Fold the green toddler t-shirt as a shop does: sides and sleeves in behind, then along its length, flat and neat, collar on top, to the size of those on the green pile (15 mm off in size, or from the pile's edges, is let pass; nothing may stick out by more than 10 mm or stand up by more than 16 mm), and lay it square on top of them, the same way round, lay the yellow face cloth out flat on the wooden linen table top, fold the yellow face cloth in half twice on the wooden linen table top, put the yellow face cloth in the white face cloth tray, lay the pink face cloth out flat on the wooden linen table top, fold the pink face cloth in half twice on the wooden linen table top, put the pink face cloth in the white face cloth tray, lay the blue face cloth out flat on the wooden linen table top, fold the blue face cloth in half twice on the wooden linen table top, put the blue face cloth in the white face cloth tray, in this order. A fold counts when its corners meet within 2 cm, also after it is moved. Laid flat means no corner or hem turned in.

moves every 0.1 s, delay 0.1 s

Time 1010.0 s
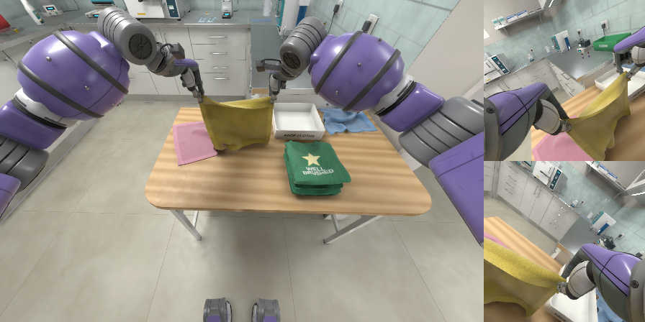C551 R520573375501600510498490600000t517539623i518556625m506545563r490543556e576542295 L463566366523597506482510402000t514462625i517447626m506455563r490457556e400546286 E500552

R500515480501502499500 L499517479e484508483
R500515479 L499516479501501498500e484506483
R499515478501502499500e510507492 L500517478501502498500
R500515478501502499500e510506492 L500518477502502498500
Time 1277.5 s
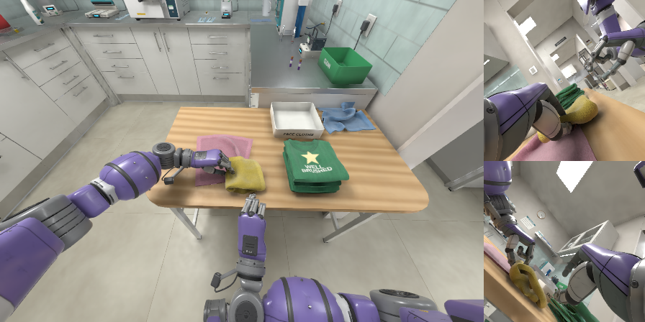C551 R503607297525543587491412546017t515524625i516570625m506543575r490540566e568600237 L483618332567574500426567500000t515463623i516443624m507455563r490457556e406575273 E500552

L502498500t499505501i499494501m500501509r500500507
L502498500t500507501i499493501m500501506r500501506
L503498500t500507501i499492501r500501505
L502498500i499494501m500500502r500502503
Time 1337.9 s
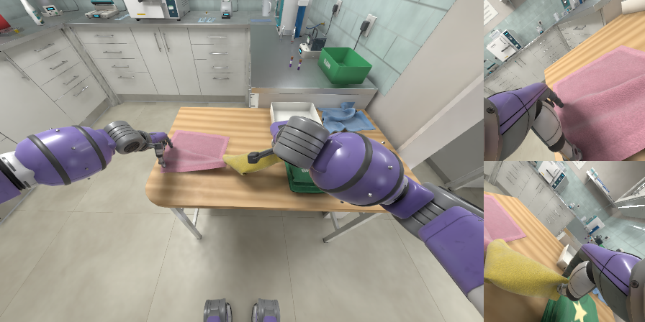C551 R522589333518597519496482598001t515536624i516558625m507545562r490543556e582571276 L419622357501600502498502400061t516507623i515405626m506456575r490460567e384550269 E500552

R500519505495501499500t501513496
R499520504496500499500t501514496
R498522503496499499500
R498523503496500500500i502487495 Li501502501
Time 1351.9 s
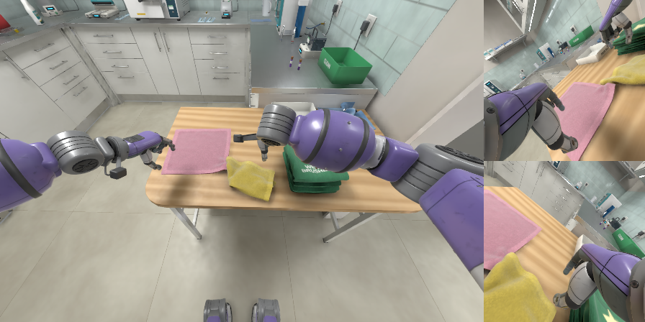C551 R514601341508600500507500600027t515518624i515576625m506544574r490540566e580557287 L431601336512597521455524414040t515491624i515415626m506456574r490460566e372538248 E500552

R503500497500501499500
R500500500
hold
hold
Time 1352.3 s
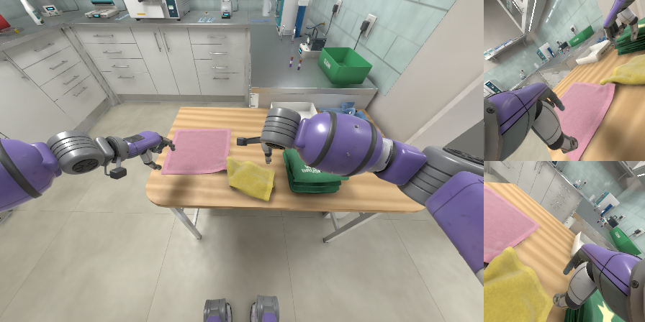C551 R516601339509600500508499600027t515518624i515576625m506544574r490540566e581557287 L431601336512597521455524414040t515491624i515415626m506456574r490460566e372538248 E500552

B501503500
B503509500
B505516500
B508521501
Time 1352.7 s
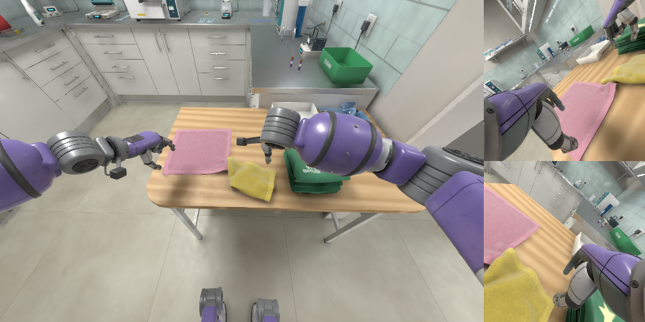C551 R516601339509600500508500600027t515518624i515576625m506544574r490540566e581557287 L430601336511597521455524414040t515491624i515415626m506456574r490460566e372538248 E500552

B510527501
B511531501
B512534501
B513536501
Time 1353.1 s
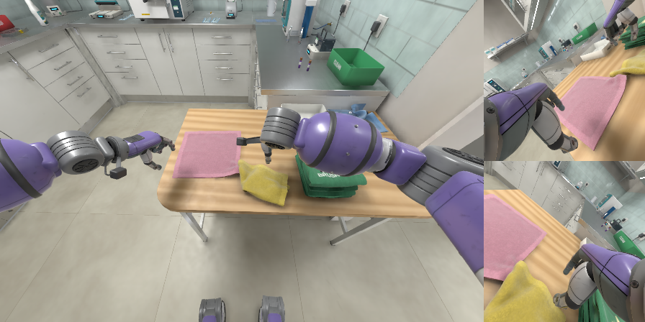C551 R516601339509600500508500600027t515518624i515576625m506544574r490540566e582557286 L431601336511597521455524414040t515491624i515415626m506456574r490460566e373538248 E500552

B513538501
B513538501
B512536501
B512534501
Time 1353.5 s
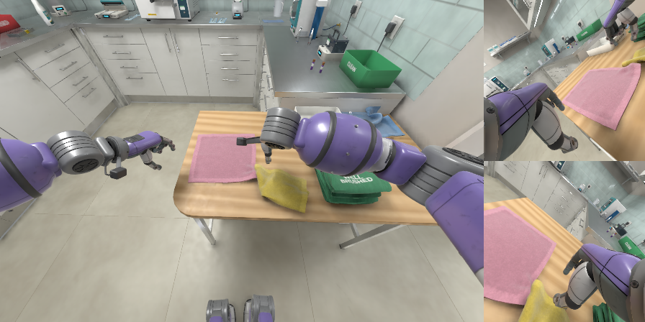C551 R516601339509600500508500600027t515518624i515576625m506544574r490540566e583557286 L431601336512597521455524414040t515491624i515415626m506456574r490460566e374538248 E500552

B511530500
B509525500
B507520501
B504513501
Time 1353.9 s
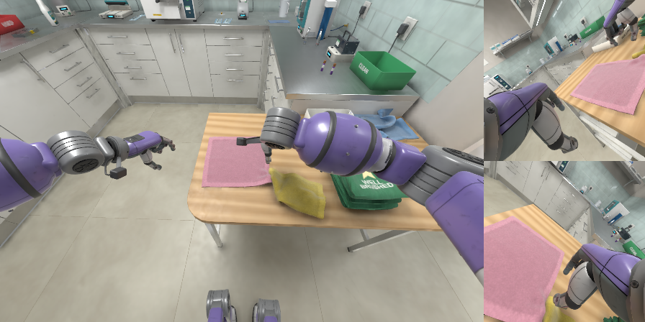C551 R516601339509600500508500600027t515518624i515576625m506544574r490540566e582557286 L431601336512597521455524414040t515491624i515415626m506456574r490460566e373538248 E500552

B502507500
hold
hold
L500500500
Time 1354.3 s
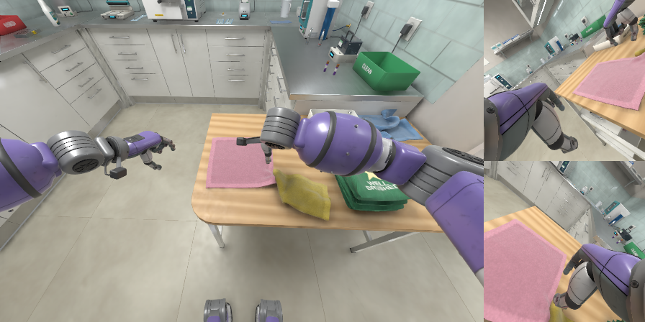C551 R516601339509600500508500600027t515518624i515576625m506544574r490540566e581557287 L431601336512597521455524414040t515491624i515415626m506456574r490460566e372538248 E500552

hold
hold
R501501504500499501500 L509500503498497501500
R502503508t500499500 L520501507497494501500t500495500i500504500m500500499r500500499
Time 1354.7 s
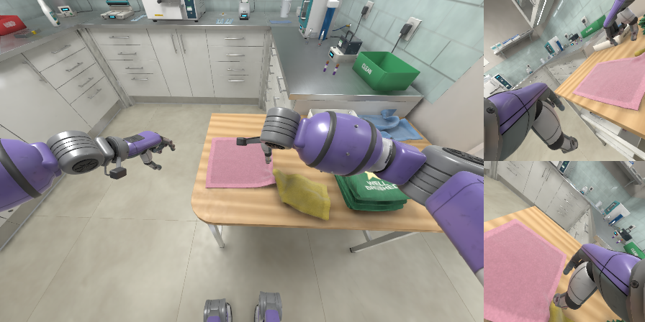C551 R516601339509600500508500600027t515518624i515576625m506544574r490540566e581557287 L431601336511597521455524414040t515491624i515415626m506456574r490460566e372538248 E500552

R502506511500499502500 L530501511495490502500t500498500i500501500m500500501r500500499
R502507513500498503500 L534502514495488502500t500498500i500502500m500500501
R502508513500497503500 L537503515494487502500t500494499i500506499m500500499r500500499
R502510512500498503500i500501500 L539505515494486503500t500497500i500504500m500500499r500500501
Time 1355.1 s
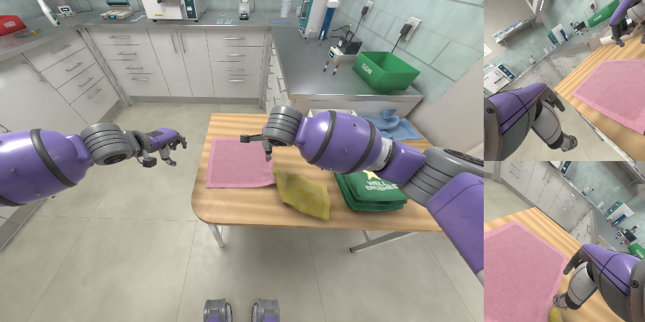C551 R517603344506600500506500600028t515517624i515576625m506544574r490540566e581558287 L442602341507599516467517407036t515488624i515418626m506456575r490460565e376543258 E500552

R501512511500498503500 L540506516494486503500t500496500i500504500r500500501e534518543
R501513511501498503500 L539509515494486502500t500500501i500501500m500500501e537516541
R501513509501498502500 L537513515494487501500t500497500i500504500m500500501
R501513507501498502500 L533518513495488501500t500501500i500501500
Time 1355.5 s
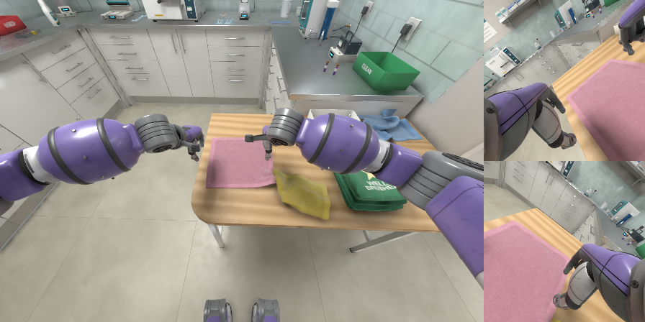C551 R517608349502600500502500600028t515517624i515577625m506544574r490540566e581559286 L458605347502600507486507401030t515484625i515423625m506456574r490460566e389551275 E500552

R500512505 L529518511496490501500t500500499i500499500
R500510504501499501500 L522517508497493501500t500501500
R500506502 L513510505498496500500i500499500
L504504502500498500500
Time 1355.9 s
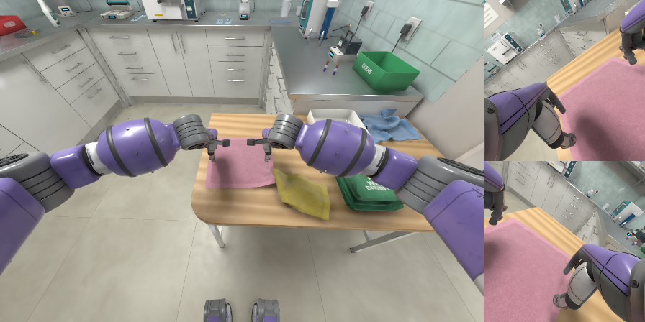C551 R517612351500600501501499600028t515517624i515577625m506544574r490540566e581561285 L469612351500600501499501400030t515484624i515423625m506456574r490460566e403558284 E500552

hold
hold
hold
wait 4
R500505500 L500504500
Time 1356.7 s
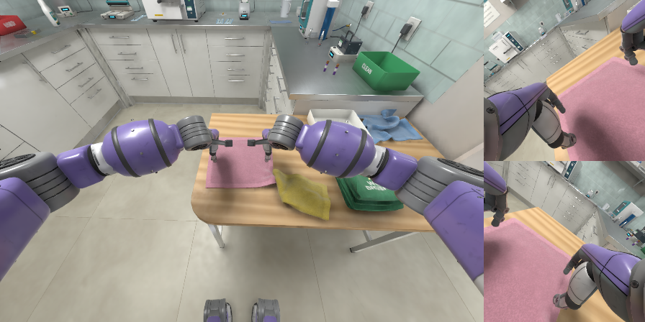C551 R517613351500600501501499600028t515517624i515577625m506544574r490540566e581561285 L469613351500600502500502400030t515484624i515423625m506456574r490460566e405558285 E500552

R500510500 L500510501
R500515500 L500515501
R500515501 L500516501
R500515501500499500500e499503499 L501515500
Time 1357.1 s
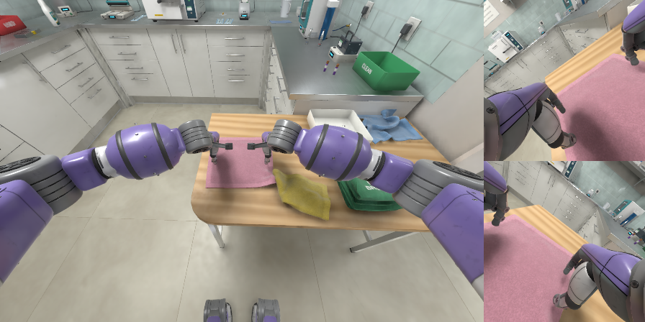C551 R517617351500600501501499600028t515517624i515577625m506544574r490540566e581563284 L469617351500600502500502400030t515484624i515423625m506456574r490460566e406560285 E500552

R500513500e499502499 L500512500
R500508500e500501499 L500507500
L500503500
R500500500 L500501500499500500500
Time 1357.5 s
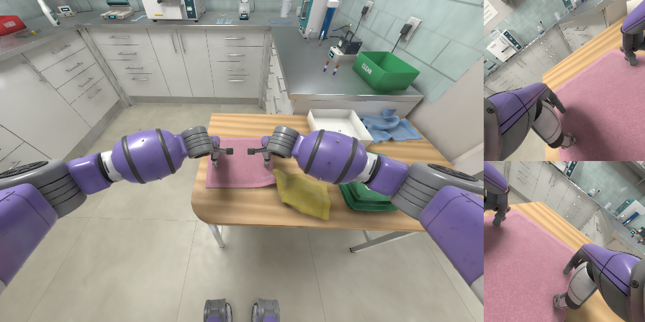C551 R517621351500600501500499600028t515517624i515577625m506544574r490540566e580564284 L469621351500600502500502400030t515484624i515423625m506456574r490460566e407562284 E500552

hold
hold
hold
R500501500 L500501500
R500503500 L500502500
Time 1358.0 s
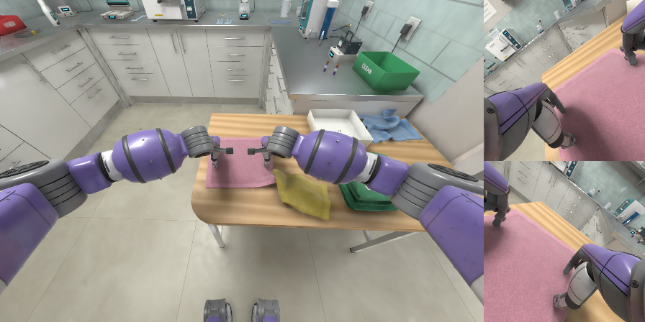C551 R517621351500600501500499600028t515517624i515577625m506544574r490540566e580564284 L469621351500600501500501400030t515484624i515422625m506456574r490460566e407562284 E500552

R500504500 L500503500
R500504500
R500504500t500499500 L500502500
Rt501499501 L500503500
hold
Rt501501501i501499501 Lt500498500i500502500
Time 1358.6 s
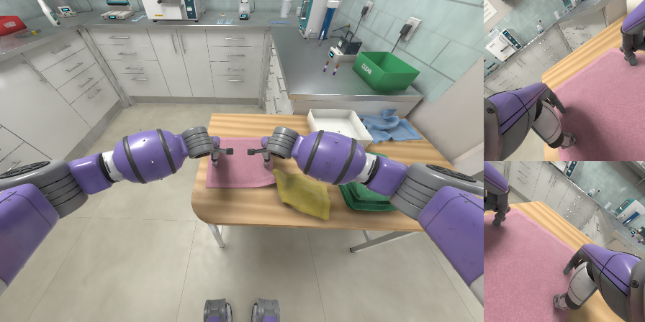C551 R517622351500600501500499600028t514517624i515577625m506544574r490540566e580565284 L469622352500600501500501400030t515484624i515423625m506456574r490460566e407562284 E500552

Rt501504500i501495500m500500499 L500503500t500495500i500505500m500500499r500500499
Rt501510499i501490499m500500497r500500497 Lt501490499i501510499m500500497r500500497
Rt501512498i501488498 Lt501486498i501513498
R500503501i500492499m500500497r500500497 Lt501488498i501511498m500500497r500500497
Ri500497500m500500497r500500497 L499503501t500493499i500505499m500500497r500500497
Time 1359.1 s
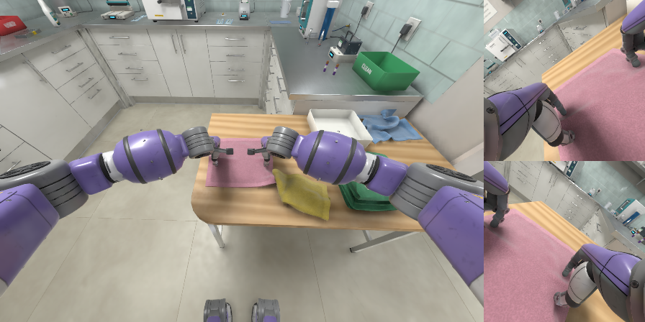C551 R517622351500600501500499600018t515523624i516568625m506544572r490540564e580565284 L469622352500600501500501400018t515476624i516431625m506456572r490460564e407562284 E500552

Rt501502500 Lt500498500i500501500
R501503501t500499501i499502501m500499500r500500499 L500503501t500502501i500498501m500500499r500500499
Rt500497501i499504501m500500502r500500503 L500503501t499504501i499496501m500500502r500500503
Rt500496501i499505501r500500505 Lt500506501i499494501m500499503r500500505
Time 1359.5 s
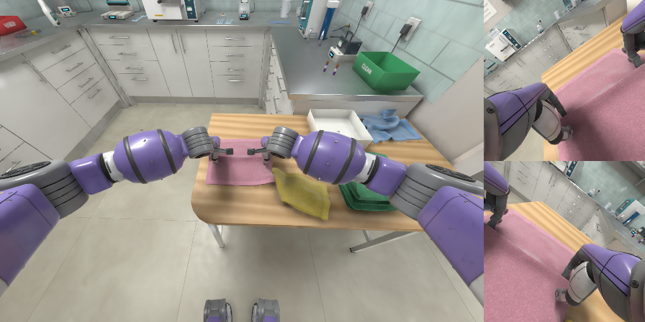C551 R517622352500600501500499600012t515527623i515566625m507543570r490540562e580565284 L469622352500600501500501400010t515471623i516435624m506457570r490460562e407563284 E500552

R500504501t500498501i500503501m500500502 L500503501t500503501i499495501m500500505
Rt500498501m500500502 Lt499504501m500500502
R501504501t500498501m500500502 L500503501t500499501i500500501m500500502
R501504501t500498501i499501500m500500502 Lt500495499i500504499m500500499r500500498
R501503501t500500501i499499500m500500502 Lt501490498i501509498m500500497r500500497
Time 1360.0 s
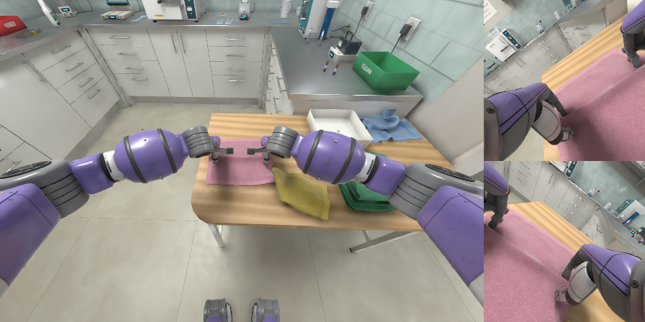C551 R517622352500600501500499600014t515526624i515568625m507543572r490540566e579565284 L469622352500600501500501400013t515472624i516432625m506456573r490460566e407562285 E500552

Rt500504499i500495499m500500501 Lt501488497i501510498
Rt500509498i501490498m500500498r500500497 L500503501m500500497r500500497
Rt501511497i502490497m500500497 Lt500496499m500500497r500500497
Rt501507499i501495499m500500497r500500497 L500503500t500500501i500500501m500500497
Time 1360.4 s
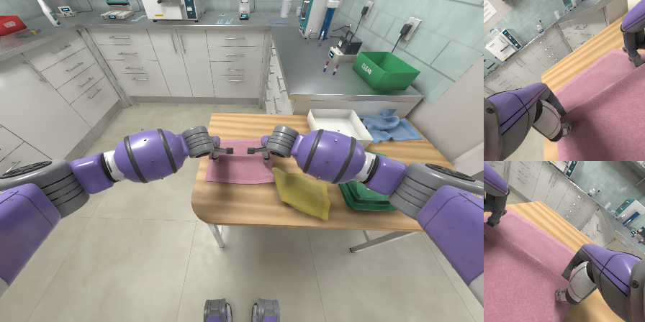C551 R517622352500600501500499600010t515528624i515563625m507543573r490540565e579564284 L469622352500600501500501400000t516462622i516441623m506457570r490460563e407563284 E500552

Rt501501500i500500501m500500497r500500497 Lt499502501i499498501m500500497r500499497
R500503501t500498501i499503501m500500497 Lt499503501i499497501m500500497
Rm500500497r500501498 Lt499503501i499497501m500499499r500499499
Ri499502501m500501499 Li499496501m500500501r500500501
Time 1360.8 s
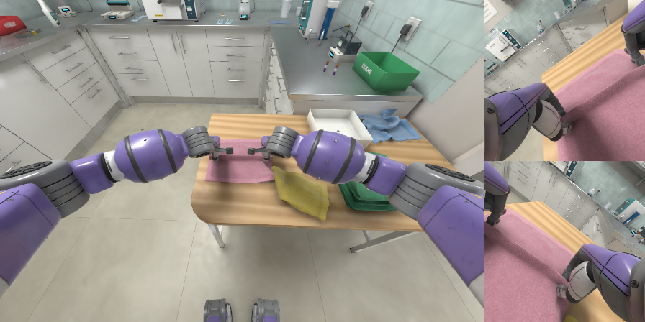C551 R517622352500600501500499600002t515534623i516559624m507543569r490540561e579565284 L469622353500600501500501400000t516463622i516441623m507456566r490459559e407563284 E500552

Rt500498501i499502501m500500501r500500501 Lt499503502m500500503r500500503
R501504500 Lt499504501
Rt500497501i499503501m499500502r500500502 L500504500t500505501i500496501m500500502r500500503
R501504500m499500506r500499505 Lt500506501m500500502r500501504
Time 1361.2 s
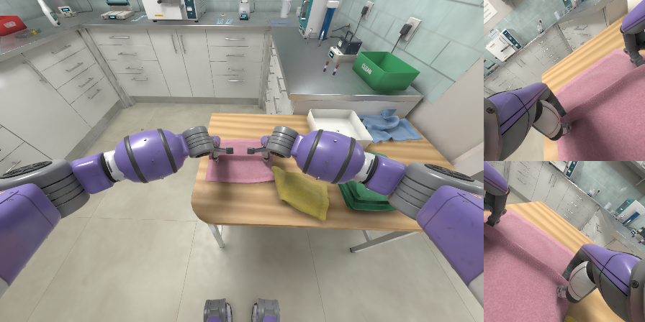C551 R517622352500600501500499600003t515533623i516560624m507543569r490541561e579565284 L469622353500600501500501400000t515464623i516440624m507456568r490459561e407563285 E500552

Rt500497501i499504501m500500502 L500504501i500497502m500500502r500501504
R501504501t500496502m500500502 Lt500501501i499498501m499500505
Rm500500502 Lt500496500i500502500m500500502r500500499
Rt500498501i500501501 L500503500t501491498i501506498m500500497r500500497
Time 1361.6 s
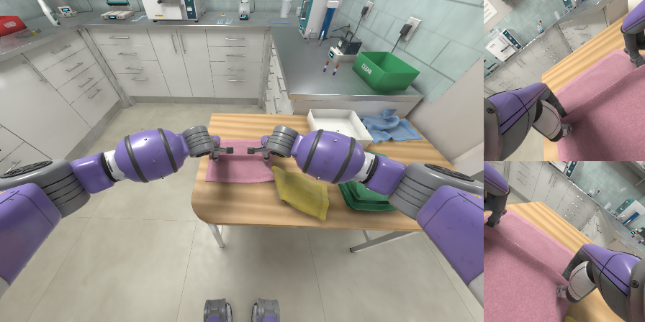C551 R517622353500600502500498600005t515532624i515562625m506543572r490540566e579565284 L469622353500600501500501400002t515465623i516440624m506457572r490460565e408563285 E500552

R501504500t501503499i501496499m500500501r500501499 Lt501489497i501508498m500500497
Rt501508498i501491498m500500497r500500497 Lt501492498i501506498m500500497r500500497
Rt501509497i501490497 L500503501t500495499i500504499m500500497r500500497
Rt501508498i501492498m500500497r500500497 Lt500494498i500505498
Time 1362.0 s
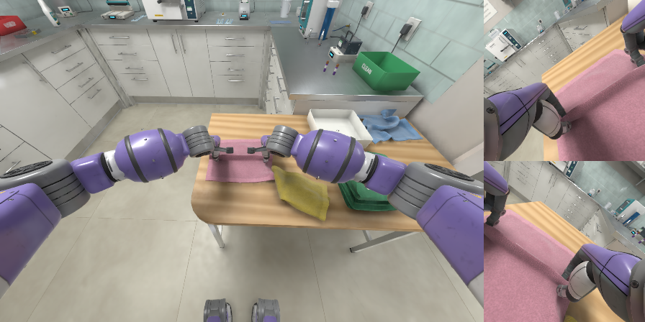C551 R517622353500600501500499600000t515535623i516557624m506543572r490540564e579565284 L469622353500600501500501400000t516461623i516442624m507456568r490460561e408563285 E500552

R500503501t501509497i501492497m500500497r500500497 Lt501492497i501507498m500500497r500499497
Rt501509497m500500497 Lm500500497
R501503501t501510497i502492497m500500497r500500497 L500504501r500499497
R501503501m500500497 Lm500499498r500499498
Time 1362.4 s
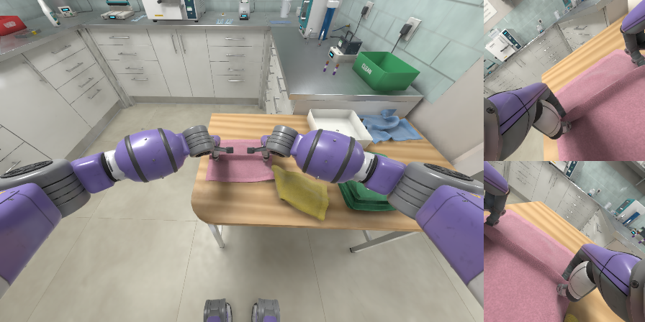C551 R517622353500600501500499600000t516536623i516556624m506543569r490540561e579565284 L469622353500600501500501400000t516461623i516443624m507456565r490459558e408563285 E500552

Rm500500497r500501497 L500503501
R500504502m500500497 Lm500499499r500499499
Rm500500497r500501498 L500503502r500499499
Rm500501498r500501498
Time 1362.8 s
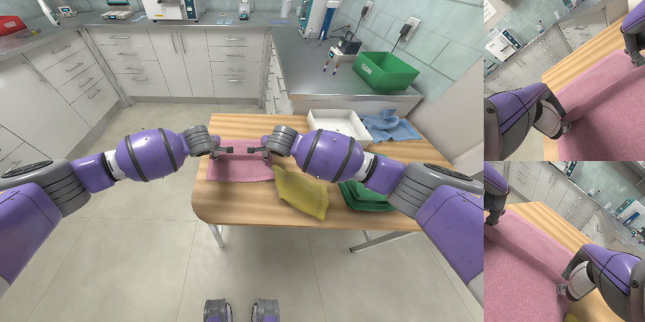C551 R517622353500600501500499600000t516536623i517556624m507543565r490541557e579565284 L469622353500600501500501400000t516461623i516443624m507455563r490457556e408563285 E500552

hold
R501503501i500493498m500501499r500501499 L500504501
Rm500501499r500501500
R501504501r500501500
Ri501493497 L500503500
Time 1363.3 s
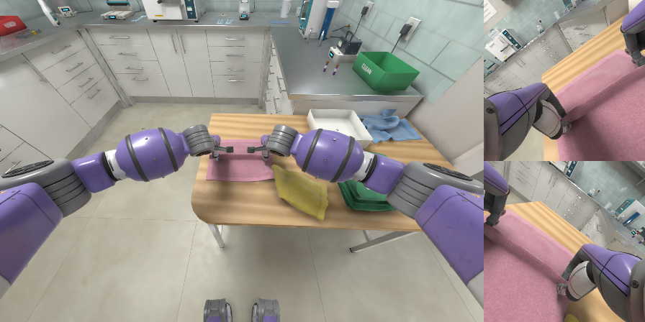C551 R517622354500600501500499600000t516537623i516555624m507545563r490543556e579565285 L469622354500600501500501400000t516461623i516443624m507455563r490457556e408563285 E500552

Rt500510497
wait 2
R501499500 L500499500
R501494499i501492498 L500494499
R501489498 L500488498
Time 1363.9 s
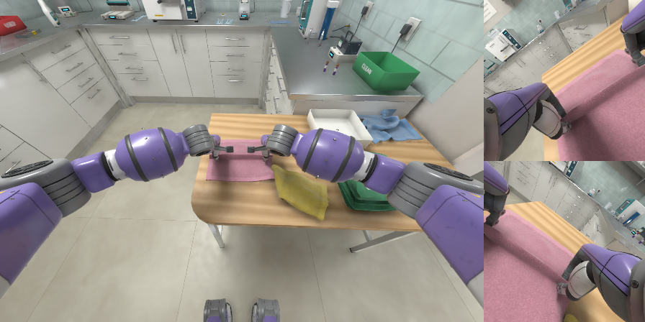C551 R517621353500600501500499600000t516538623i516556624m507545563r490543556e579564284 L469621353500600501500501400000t516461623i516443624m507455563r490457556e408562285 E500552

R500485497499501500500 L500484497
R500482495 L500482496499500500500
R500481495t500510497i501492497 L499482495
R500481492 L500481492500500500500
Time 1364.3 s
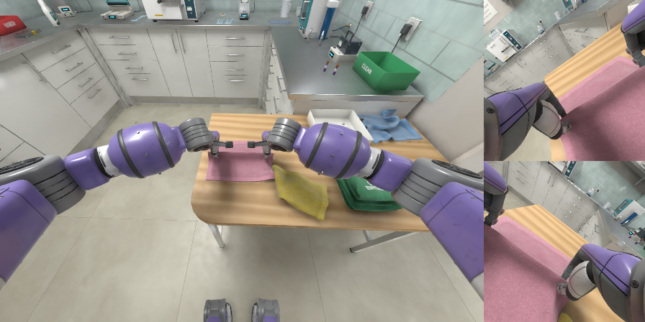C551 R517615352500600500501500600000t516537623i516555624m507545562r490543556e580563285 L469615352500600500500500400000t516461623i516443624m507455563r490457556e406560285 E500552

R500481490501500500500 L500481489502500500500
R500481487503500500500i501491497 L500481487
R500481485503500500500t500510497e510493497 L500481486502500500500e490492497
R500482484502500500500 L500482484502500500500e491492497
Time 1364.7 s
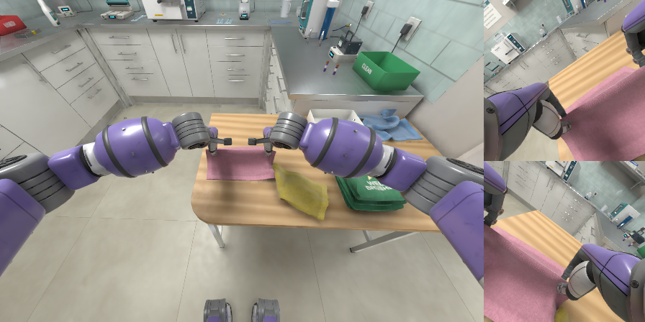C551 R517607347500600503501497600000t516537623i516555624m507545562r490543556e583560284 L469607347500600503500503400000t516461623i516443624m507455563r490457556e403558284 E500552

R500483484502500500500t500511497 L500483484502500500500e491493496
R499485483 L500484483502500500500
R500486483501500500500 L500485483
R500487483501500500500t500511496i502489496 L500487483501500500500
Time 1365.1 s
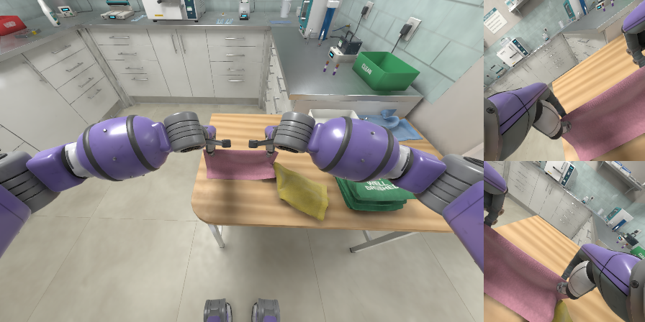C551 R517600340500600506501494600000t516538624i516556625m507545562r490543556e587558282 L469600340500600506500506400000t516461623i516443624m507455563r490457556e399555282 E500552

R500488483 L500488484501500500500
R500490484501500500500 L500490484501500500500
R500491486 L500492485
R500493487501500500500 L500493487501500500500
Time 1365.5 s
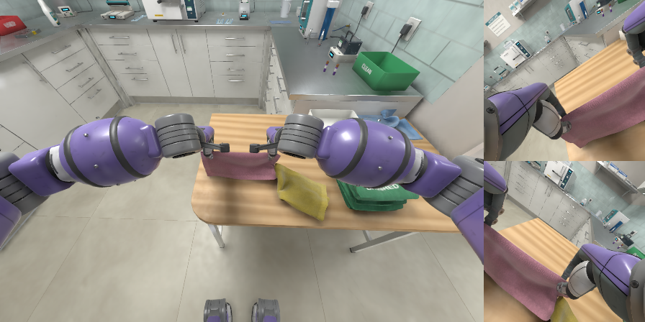C551 R517596334500600508501492600000t516538624i516556625m507545563r490543556e589557281 L469595334500600508500508400000t516461623i516443624m507455563r490457556e397555281 E500552

R500494489 L500495489
L500497493
R500499498
hold
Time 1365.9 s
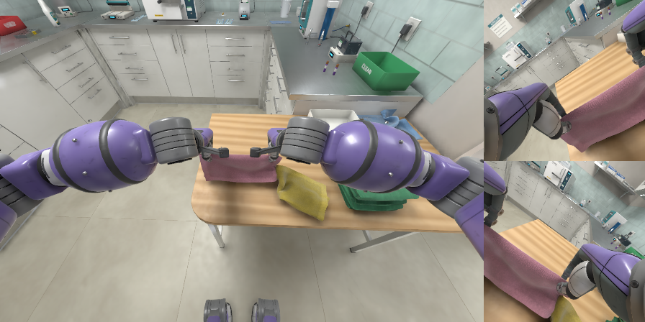C551 R517594330500600509501491600000t516538624i516556625m507545562r490543556e590557280 L469594330500600509500509400000t516461623i516443624m507455563r490457556e396554280 E500552

hold
hold
hold
hold
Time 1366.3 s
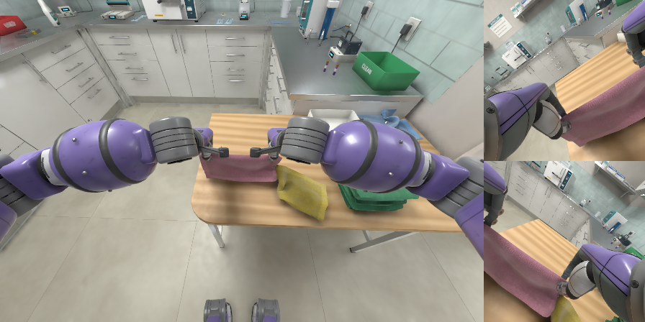C551 R517594330500600508501492600000t516538624i516556625m507545563r490543556e590557280 L469594331500600509500509400000t516461623i516443624m507455563r490457556e396554280 E500552

hold
hold
hold
hold
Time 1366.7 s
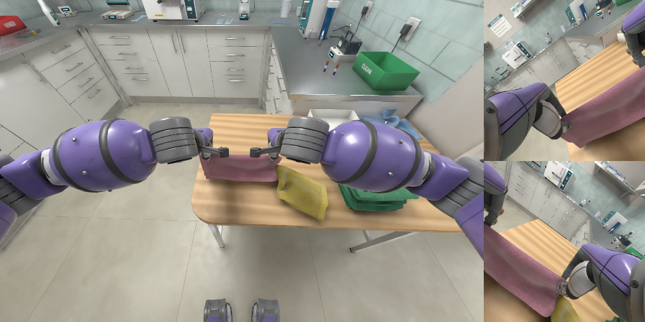C551 R517594330500600508501492600000t516538624i516556625m507545562r490543556e590557280 L469594331500600509500509400000t516461623i516443624m507455563r490457556e396554280 E500552

hold
hold
hold
hold
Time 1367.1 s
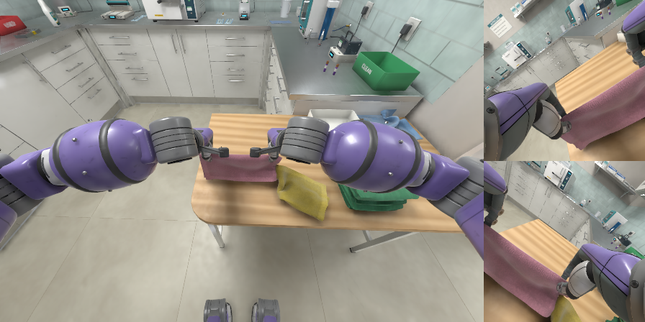C551 R517594330500600508501492600000t516538624i516556625m507545563r490543556e590557280 L469594331500600509500509400000t516461623i516443624m507455563r490457556e396554280 E500552

hold
hold
hold
hold
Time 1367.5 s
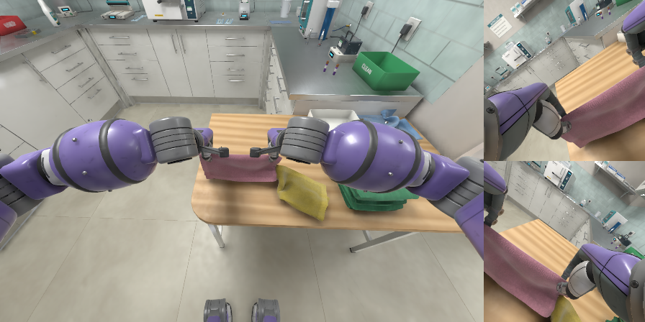C551 R517594330500600508501492600000t516538624i516556625m507545562r490543556e590557280 L469594331500600509500509400000t516461623i516443624m507455563r490457556e396554280 E500552

hold
hold
hold
hold
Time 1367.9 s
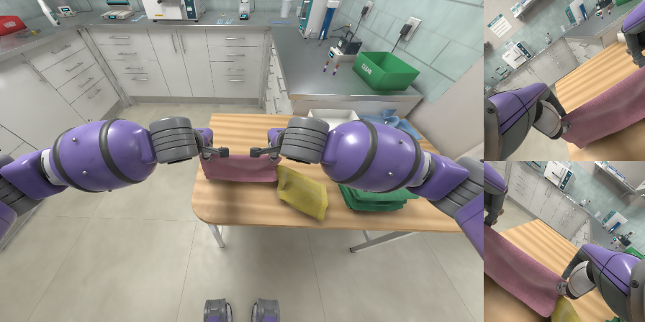C551 R517594330500600508501492600000t516538624i516556625m507545562r490543556e590557280 L469594331500600509500509400000t516461623i516443624m507455563r490457556e396554280 E500552

hold
hold
hold
hold
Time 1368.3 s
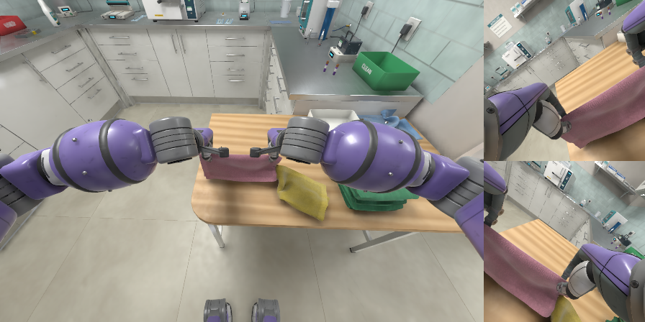C551 R517594330500600508501492600000t516538624i516556625m507545562r490543556e590557280 L469594331500600509500509400000t516461623i516443624m507455563r490457556e396554280 E500552

R500498503499500500500 L500498503498500500500
R500496505497500500500 L500496505497500500500
R499495508495500500500 L500496508496501500500
R499496509494500499500 L500497509495501500500
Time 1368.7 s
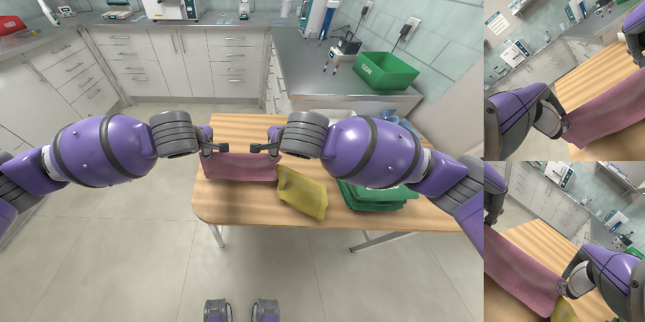C551 R517593332500600506501494600000t516538624i516556625m507545562r490543556e589557281 L469593332500600506500506400000t516461623i516443624m507455563r490457556e397554281 E500552

R500498511494500499500 L500498512493500500500
R500500513494500500500 L501500513493500500500e507493510
R500504515493500500500e494494508 L501504514493500500500
R500507516492500500500 L500507516493500500500
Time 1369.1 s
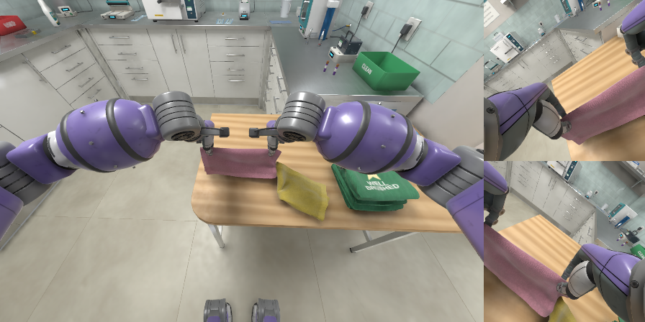C551 R517593337501600495501505600000t516538624i516555625m507545563r490543556e586554285 L469592337500600495499495400000t516461623i516443624m507455563r490457556e399551284 E500552

R500509518492500500500 L500509518492500500500
R500513518491500500500 L500512518491500500500i501507498
R500512518492500501500 L500512518491500500500
R500512517491500501500 L500513518491500500500
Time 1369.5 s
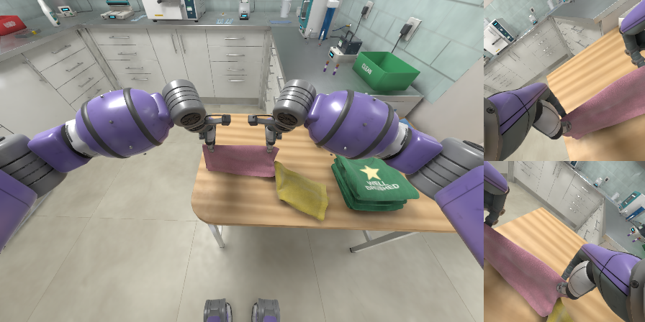C551 R517597343501599484501516599000t516538624i516555624m507545562r490543556e583554287 L469596343500599484499484401000t516461623i516443624m507455563r490457556e403551287 E500552

R500513517491500500500 L500514517491500500500t500491498
R500515517491500500500 L500515516491500500500t500491497
R501516516491500500500 L499516516491500500500
R500516515491500500500 L500516515491500500500t500490497i501508497
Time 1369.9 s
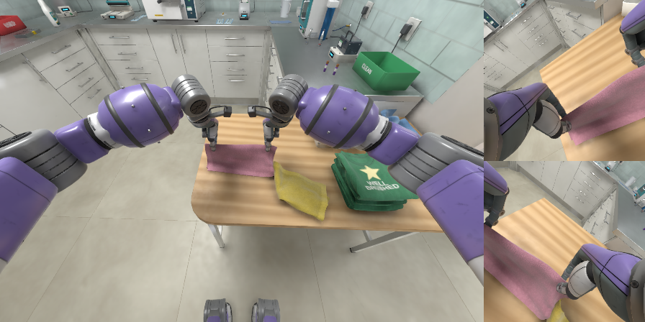C551 R517602349500596472501528596000t516537624i516555624m507545562r490543556e577554291 L469602349500596471499471404000t516461623i516443624m507455563r490457556e410552291 E500552

R500516515492500500500 L500516515491500500500
R500516514492500500500 L500516514492500500500
R500515514492500500500 L500515514492500501500
R500514513492500500500 L500515514493500501500
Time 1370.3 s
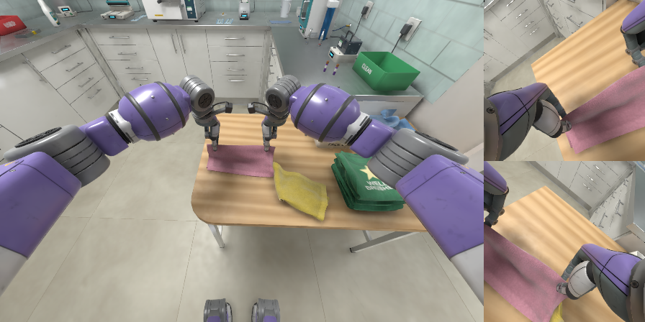C551 R517609354500591460500540591000t516537624i516555624m507545562r490543556e569555294 L469609354500591459499459409000t516460623i516443624m507455563r490457556e418553295 E500552

R500515513493500500500 L500515513493500500500
R500514512494500500500 L500514512493500500500
R499513511494500500500 L500513511494500500500
R500512510494500500500 L500512509495500500500
